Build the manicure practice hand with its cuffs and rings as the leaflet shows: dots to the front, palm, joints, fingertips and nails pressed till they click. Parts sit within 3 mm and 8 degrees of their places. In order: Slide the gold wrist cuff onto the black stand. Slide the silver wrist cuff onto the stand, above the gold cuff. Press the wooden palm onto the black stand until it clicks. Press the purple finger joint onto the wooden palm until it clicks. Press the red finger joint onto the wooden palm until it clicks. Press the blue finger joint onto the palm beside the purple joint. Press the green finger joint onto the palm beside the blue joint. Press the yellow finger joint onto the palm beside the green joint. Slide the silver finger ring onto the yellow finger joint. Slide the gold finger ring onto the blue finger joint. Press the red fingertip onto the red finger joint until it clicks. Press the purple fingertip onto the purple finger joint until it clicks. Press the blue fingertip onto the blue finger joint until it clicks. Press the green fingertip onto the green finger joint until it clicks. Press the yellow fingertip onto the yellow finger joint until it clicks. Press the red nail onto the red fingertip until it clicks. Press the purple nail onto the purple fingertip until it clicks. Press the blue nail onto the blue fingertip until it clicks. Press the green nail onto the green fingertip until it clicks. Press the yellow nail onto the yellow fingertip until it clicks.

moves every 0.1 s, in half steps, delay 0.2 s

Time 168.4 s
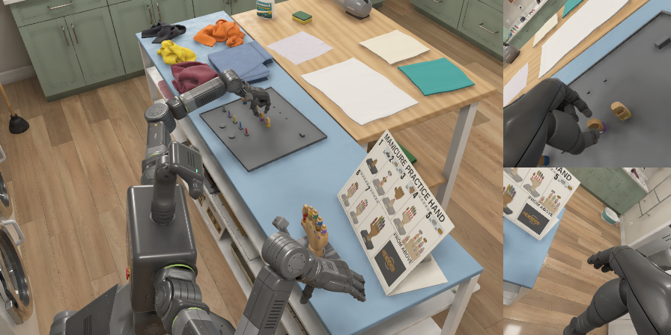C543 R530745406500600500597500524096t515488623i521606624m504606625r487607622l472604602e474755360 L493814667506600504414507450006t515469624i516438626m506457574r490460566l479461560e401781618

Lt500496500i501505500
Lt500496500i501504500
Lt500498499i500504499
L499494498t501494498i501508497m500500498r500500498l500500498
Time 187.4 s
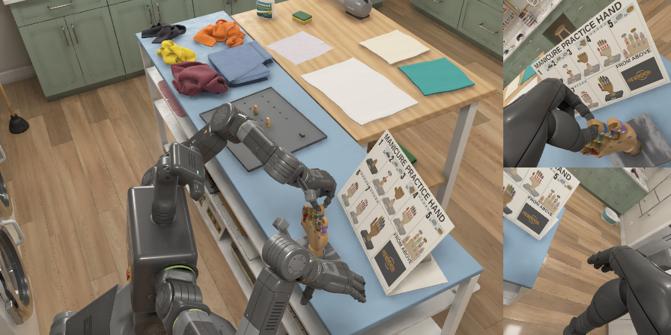C543 R530745405500600500597500524096t515488623i521606624m504606625r487607622l472604602e474755361 L534759485504600503411505455001t515466624i516445625m507455563r490458556l478458551e472729542

L497510502
L498512501
L498514501
L500516503
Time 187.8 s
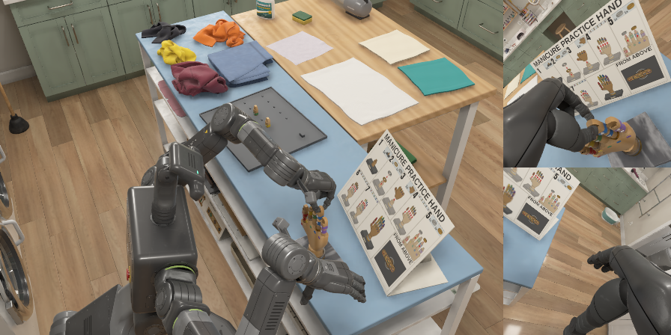C543 R530745405500600500597500524096t515488623i521606624m504606625r487607622l472604602e474755361 L534761485504600503411505455001t515466624i516445625m507455563r490458556l478458551e473729542

L500518503
L501520502
L501518502
hold
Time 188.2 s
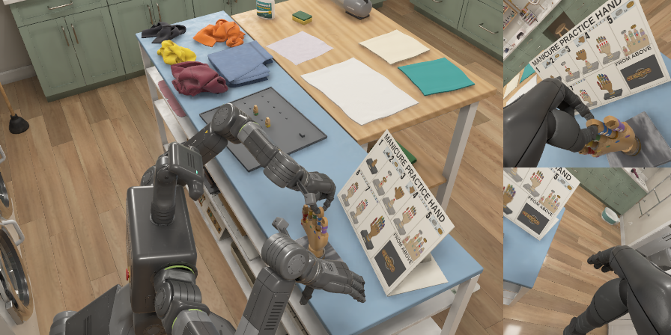C543 R530745405500600500597500524096t515488623i521606624m504606625r487607622l472604602e474755361 L534763485504600503411505454001t515466624i516445625m507455563r490458556l478458551e473730543

hold
L498508501
L498502501t502492498i501508497r500499500
L498500501t501497499i501503499r500499500
L498498501t500501500i500499500r500501500
Lt500501500i500499500r500501500
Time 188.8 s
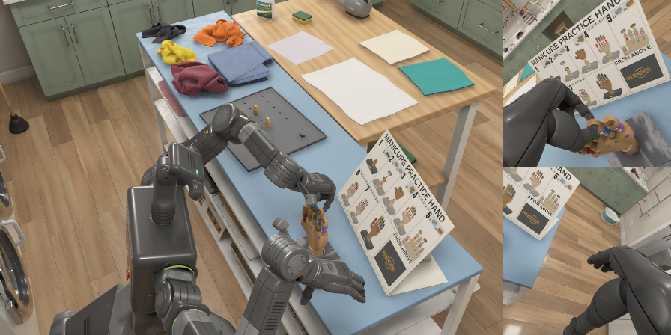C543 R530745405500600500597500524096t515488623i521606624m504606625r487607622l472604602e474755361 L534763485504600503411505455001t515466624i516444625m507455563r490457556l478458551e473730543

Lt500502500i499498500
Lt500502500i499498500
L498494501t500505500i499493500m500500502r500500501l500501501
L497474502t501506500m500499504r500501502l501503503
L495454509t501504501i500496500m500501506r500501506l501502505
